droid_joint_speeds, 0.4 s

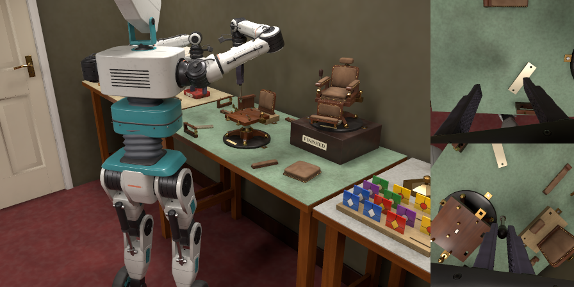R joints 132 59 -118 107 -68 93 136, 418 -306 244, 1 -1 -100, 100 -5 1, 17. L joints 91 -4 -78 72 87 -102 51, 452 -78 177, 0 0 -100, -42 -91 0, 76. Torso joints 393. Base. Camera -1421 -805 753, 87 30 -40, 31 -95 -4

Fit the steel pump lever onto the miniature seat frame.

[0.16, 0.33, 0.00, 0.53, -0.01, 0.08, 0.22, 1.00, 0.00, 0.00, 0.00, 0.00, 0.00, 0.00, -0.01, 0.40, 0.001, 0.000, 0.000, 0.000]
